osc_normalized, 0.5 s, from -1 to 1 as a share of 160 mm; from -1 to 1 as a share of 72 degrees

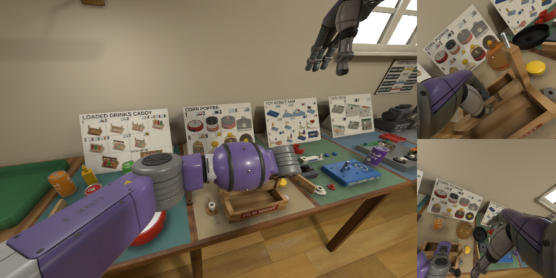R 555 -163 488, 0 0 -100, 100 0 0, 96, tips 15 -12 123, 21 106 124, 4 106 125, -13 107 122. L 589 -87 84, -2 2 -100, -93 -36 1, 8, tips 15 -33 124, 21 -56 125, 4 -56 125, -13 -55 121. Base. Head 10 30. Camera 191 16 503, 85 16 -50, 18 -98 0

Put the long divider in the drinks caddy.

[0.000, 0.000, 0.000, 0.000, 0.000, 0.000, -1.00, 0.000, 0.000, 0.000, 0.000, 0.000, 0.000, 0.000, 0.000, 0.000, 0.000, 0.000, 0.000, 0.001, -0.006, -0.045, 0.000, 0.000, 0.000, 1.00, 0.000, 0.000, 0.000, 0.000, 0.000, 0.000, 0.000, 0.000, 0.000, 0.000, 0.000, 0.000, 0.000, 0.000, 0.000, 0.000, 0.000]
